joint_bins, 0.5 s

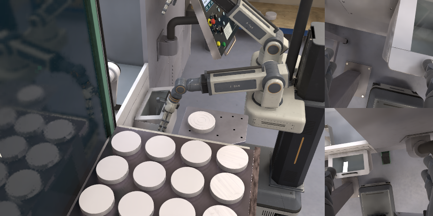R joints 0 127 201 0 -105 96, 638 -170 1220, 36 0 -93, -9 -99 -4, 126, tips 0 -75 146, 12 74 147, -12 74 147. L joints 9 80 14 -1 -57 92, 564 252 775, 38 7 -92, 18 -98 0, 126, tips 0 76 145, 12 -74 147, -12 -74 147. Torso joints 570. Camera 186 1605 2043, 21 -73 -65, -97 -26 -2

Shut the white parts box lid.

128 128 128 128 128 128 255 128 128 128 128 128 128 128 128 128 129 110 129 129 148 127 255 128 128 128 128 128 128 128 128 128 128
